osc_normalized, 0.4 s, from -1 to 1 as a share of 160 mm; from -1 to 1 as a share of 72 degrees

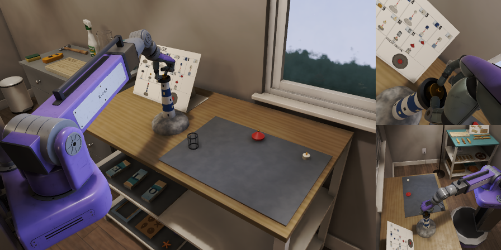R 598 351 1050, 0 0 -100, 97 26 0, 6, tips 18 28 106, 21 64 104, 7 33 70, -8 28 64, -17 31 57. Camera 23 -703 1565, 45 71 -54, 81 -58 -9

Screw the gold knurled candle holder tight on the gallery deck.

[-0.005, 0.001, 0.000, 0.001, -0.004, -0.332, 1.00, 0.000, 0.000, 0.000, -0.007, 0.007, 0.007, 0.000, 0.000, 0.000, 0.000, 0.000, 0.000, 0.000, 0.000, 0.000]
